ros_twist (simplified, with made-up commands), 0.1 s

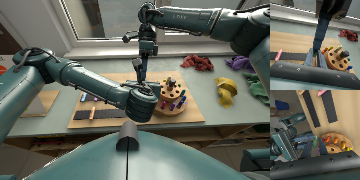R 432 -56 192, -50 9 -86, 85 -13 -50, 23. L 409 -53 170, 85 -14 -50, -16 -99 0, 14. Base. Head -3 49. Camera 107 -4 466, 66 -3 -75, -5 -100 0

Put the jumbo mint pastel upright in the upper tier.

right_twist: {linear: {x: 0.000, y: 0.000, z: 0.000}, angular: {x: 0.00, y: 0.00, z: 0.00}}
right_gripper: {position: 0.010}
left_twist: {linear: {x: 0.000, y: 0.000, z: 0.000}, angular: {x: 0.00, y: 0.00, z: 0.00}}
left_gripper: {position: 0.009}
cmd_vel: {linear: {x: 0.000, y: 0.000}, angular: {z: 0.00}}
head: {pan: 0.00, tilt: 0.00}
